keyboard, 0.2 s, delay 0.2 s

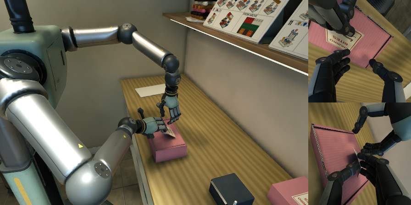R 38 590 773, 62 49 62, 68 -73 -10, 0, tips 0 -7 144, 23 4 145, 0 6 147, -23 4 145. L 72 590 860, -7 100 7, -68 -9 72, 47, tips 0 33 145, 23 -32 147, 0 -31 147, -23 -32 147. Base. Camera 730, 0 50 86, 100 0 0

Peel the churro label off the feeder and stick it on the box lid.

R> a5 f14 s1 L> a3 f11 s16 q2
